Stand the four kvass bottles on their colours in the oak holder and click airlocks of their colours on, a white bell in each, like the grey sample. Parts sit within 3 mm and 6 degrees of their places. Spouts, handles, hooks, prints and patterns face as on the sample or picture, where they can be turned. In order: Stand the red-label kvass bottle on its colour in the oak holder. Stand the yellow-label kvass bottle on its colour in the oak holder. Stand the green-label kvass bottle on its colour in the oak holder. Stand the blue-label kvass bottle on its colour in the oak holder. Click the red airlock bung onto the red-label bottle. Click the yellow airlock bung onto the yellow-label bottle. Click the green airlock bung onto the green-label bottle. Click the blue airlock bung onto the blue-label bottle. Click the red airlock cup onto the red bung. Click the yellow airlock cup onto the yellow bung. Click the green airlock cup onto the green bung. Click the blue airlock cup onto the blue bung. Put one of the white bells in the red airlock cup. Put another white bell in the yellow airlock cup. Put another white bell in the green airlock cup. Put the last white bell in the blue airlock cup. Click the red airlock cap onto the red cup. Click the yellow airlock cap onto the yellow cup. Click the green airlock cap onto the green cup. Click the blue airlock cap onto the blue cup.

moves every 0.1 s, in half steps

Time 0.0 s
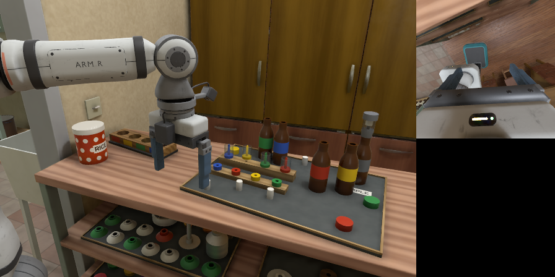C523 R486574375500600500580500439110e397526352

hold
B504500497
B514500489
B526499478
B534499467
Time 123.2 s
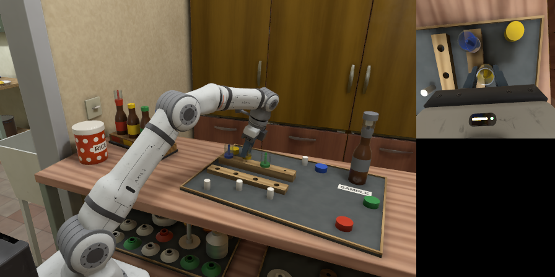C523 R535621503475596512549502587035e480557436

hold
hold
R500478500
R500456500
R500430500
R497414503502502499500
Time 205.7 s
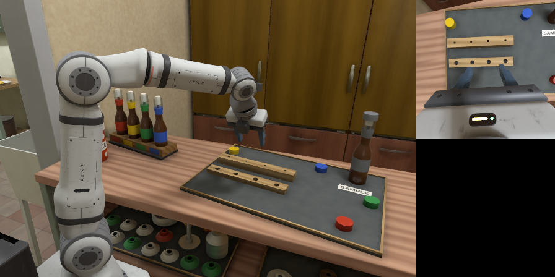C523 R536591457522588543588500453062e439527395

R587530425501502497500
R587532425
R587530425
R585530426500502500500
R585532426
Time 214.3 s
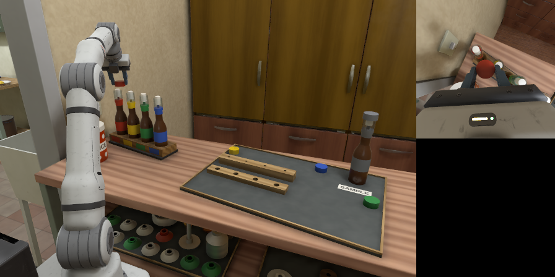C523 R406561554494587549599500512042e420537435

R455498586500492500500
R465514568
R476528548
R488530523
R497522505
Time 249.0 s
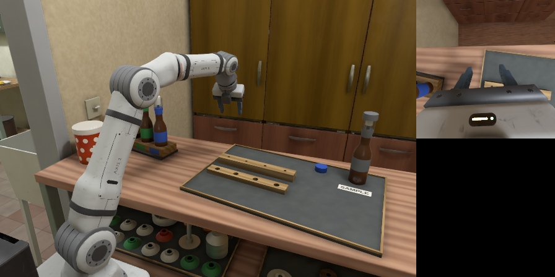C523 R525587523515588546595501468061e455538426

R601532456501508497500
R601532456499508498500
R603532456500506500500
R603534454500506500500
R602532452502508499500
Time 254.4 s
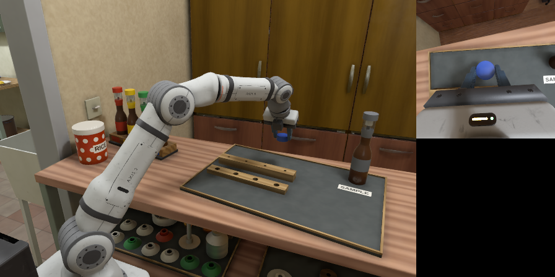C523 R569602499525586544587500451042e475547423

R398460529501498502500
R398460529
R398460529499496503500
R397460527
R397460527500498500500
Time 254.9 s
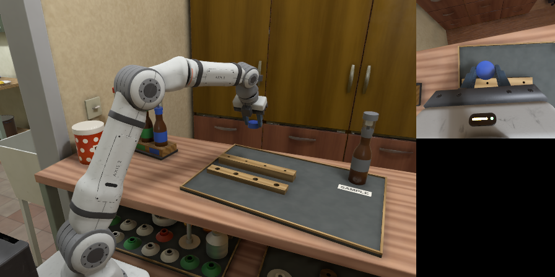C523 R543592506523587544588500453042e458537419

R397460527500498500500
R396458530
R398460529
R398460529500498500500
R397460527
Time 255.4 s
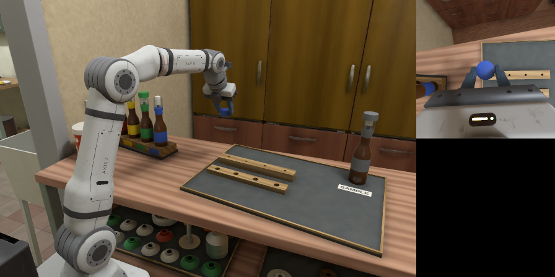C523 R514581514523587544589500454042e444531415

R395460528501498502500
R398460529501498502500
R398460529
R398460529500498500500
R397460527
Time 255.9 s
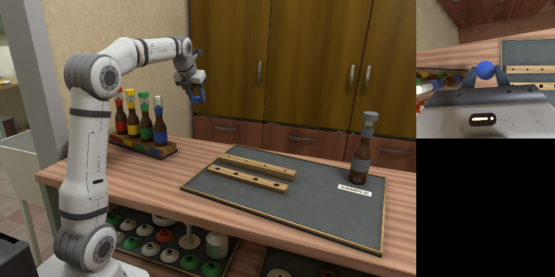C523 R487571522523587545589500455042e436529412

R397460527500496500500
R395460528
R396464530
R402472528501498502500
R409484525
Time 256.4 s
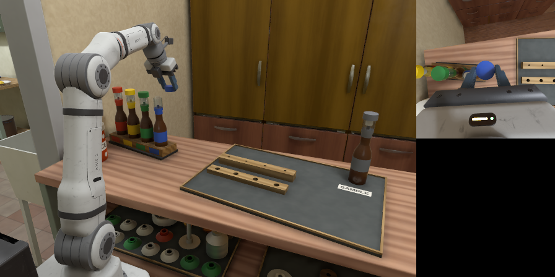C523 R463562528522586545590500456042e430529414

R428504519
R448522515
R473530509
R490526503
R499514498
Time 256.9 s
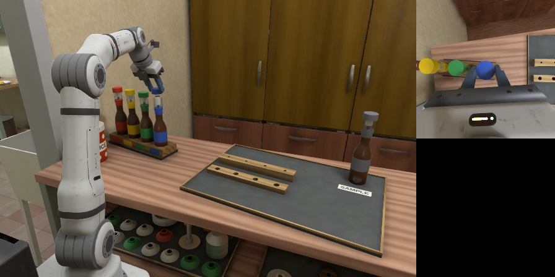C523 R449565532521587545590500457042e428530415

hold
hold
hold
R503504501
R504508501
R504514501
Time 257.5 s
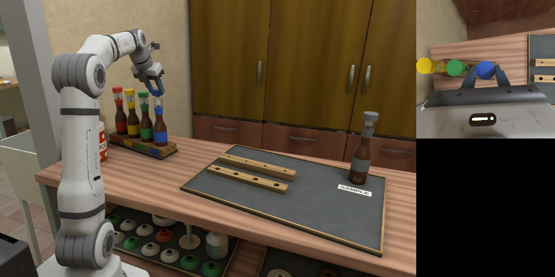C523 R450567532521587545590500457042e428530415

R502516499
R500522500
R500526500
R501528502
R501530502
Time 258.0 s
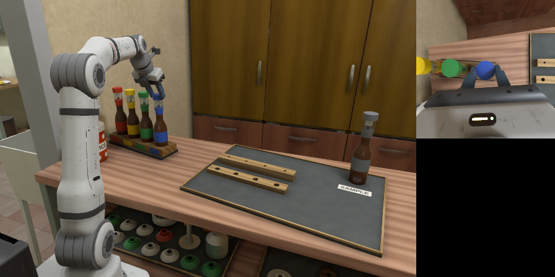C523 R450571532521586546590500457042e428529414

R501538504
R502544506
R502546506
hold
hold
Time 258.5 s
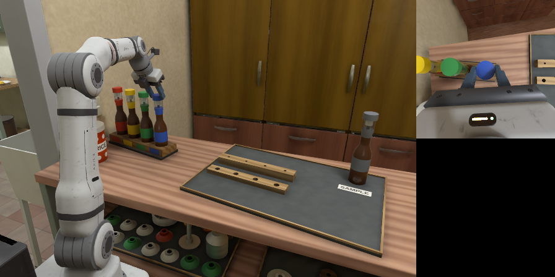C523 R450571532522585548590501457042e427529413

hold
R501528508
R500512506
R500504506
R501498502
hold
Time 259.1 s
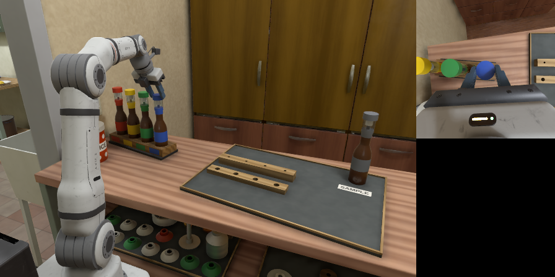C523 R450571532521586546590500457042e428530414

hold
hold
hold
R499498498500500500520
hold
hold
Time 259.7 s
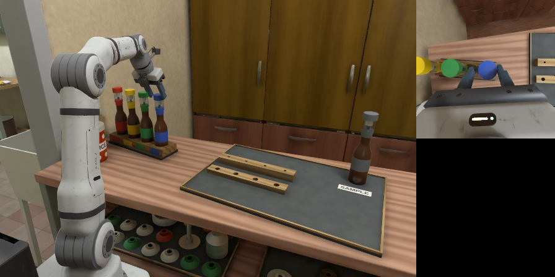C523 R450571532521587545590500457052e428529414

R500498500
hold
hold
hold
hold
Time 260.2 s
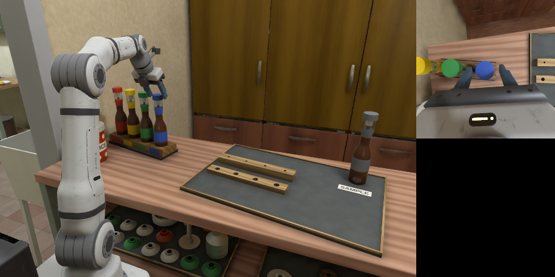C523 R450571532521587545590500457062e428529414

hold
hold
hold
hold
hold
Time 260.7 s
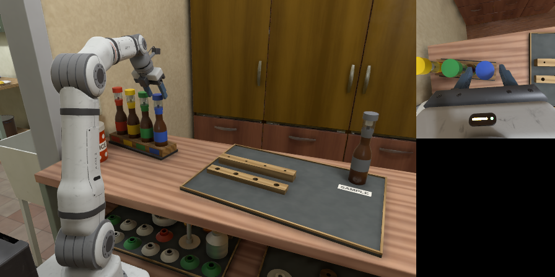C523 R450571532521587545590500457062e428529414

hold
hold
hold
R500482500500500500518
R499460498
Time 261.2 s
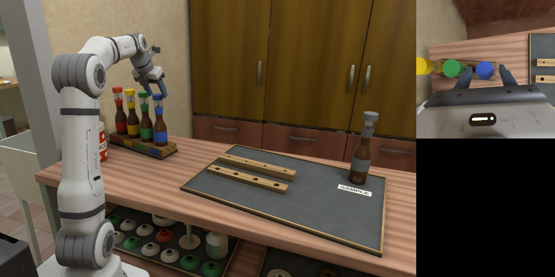C523 R450570532521587545590500457062e428529415

R500438494
R497430484
R493438460
R490454438
R490468432
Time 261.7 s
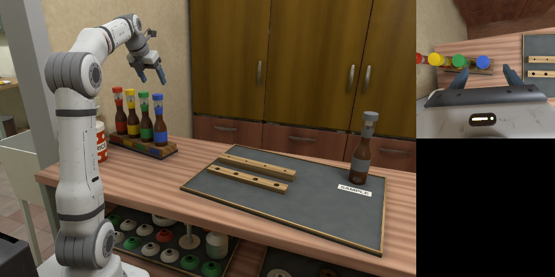C523 R448554523521586546590500457080e427528409

R491480440
R493492460
R494496475
R498498488
R499498496
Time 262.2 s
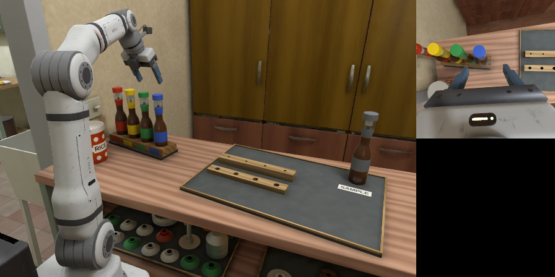C523 R447552515521586546590500457080e426527400

hold
hold
hold
hold
hold
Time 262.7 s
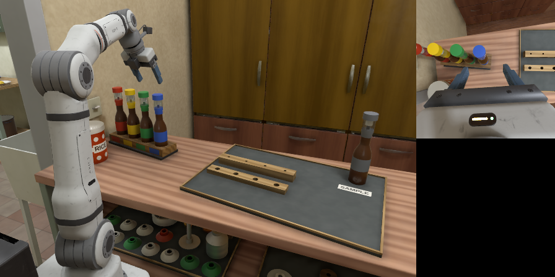C523 R447552515521587545590500457080e426527400

hold
hold
hold
hold
hold
